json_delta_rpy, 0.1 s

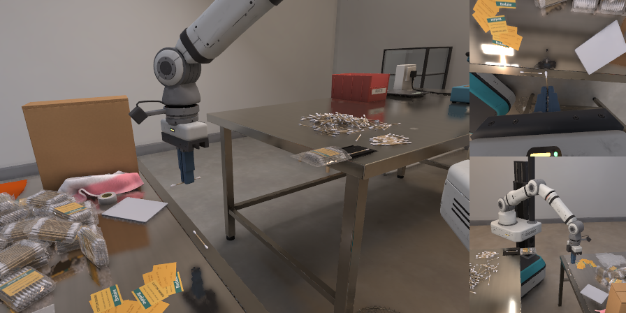R 154 679 604, 0 1 -100, 58 81 1, 2. Camera -373 421 838, 91 26 -31, 26 -96 -4

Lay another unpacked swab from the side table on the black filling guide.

{"arm": {"position": {"x": 10.8, "y": -18.7, "z": 9.7}, "rotation": {"roll": 0.1, "pitch": -0.3, "yaw": -0.9}, "grip": 0.00}}
